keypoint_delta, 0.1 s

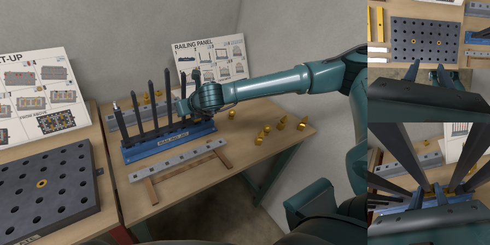R 0 375 501, -33 68 66, 89 0 45, 29. L -404 195 114, -10 94 32, 96 0 29, 45. Base. Head -27 41. Camera 507, 0 66 75, 100 0 0

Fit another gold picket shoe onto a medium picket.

R500529500526500513475500487 L500500500
